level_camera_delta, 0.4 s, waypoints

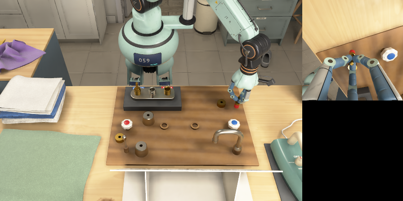R 330 810 762, -1 100 1, -76 0 -65, 2, tips 0 -10 145, 6 4 146, -9 5 146. Base. Camera 1738, -2 73 68, 100 3 0

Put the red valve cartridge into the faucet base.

R452452508500500500512t500519488i478487482m524486481
